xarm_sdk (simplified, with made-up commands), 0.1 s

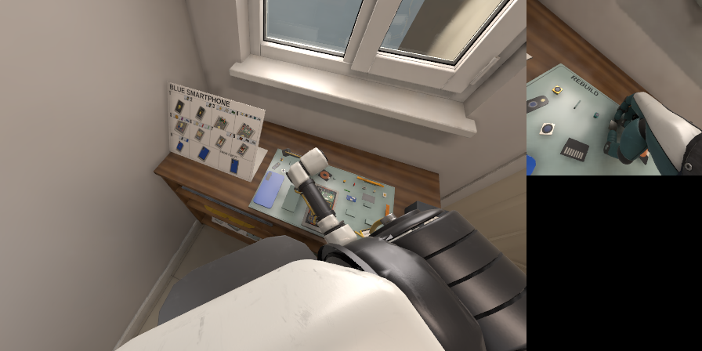R 418 -399 14, 0 -1 -100, 68 -74 1, 12, tips 17 28 106, 18 66 108, 6 44 75, -10 40 66, -21 39 59. Base. Camera 64 -32 708, 49 -21 -85, -39 -92 1
arm.set_servo_cartesian([417.7, -398.7, 13.9, 179.6, 0.1, 42.6])
arm.set_gripper_position(105)
arm.move_thumb(17.2, 28.1, 106.3)
arm.move_index(17.5, 66.0, 107.5)
arm.move_middle(6.5, 44.0, 74.6)
arm.move_ring(-9.8, 40.3, 66.2)
arm.move_little(-21.3, 39.3, 59.2)
base.move(0.0, 0.0, 0.0)

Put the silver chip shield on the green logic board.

arm.set_servo_cartesian([417.7, -398.6, 14.1, 179.5, 0.0, 42.6])
arm.set_gripper_position(66)
arm.move_thumb(17.2, 33.1, 106.3)
arm.move_index(17.5, 61.0, 107.5)
arm.move_middle(6.4, 44.0, 74.8)
arm.move_ring(-9.8, 40.4, 66.4)
arm.move_little(-21.1, 39.3, 59.2)
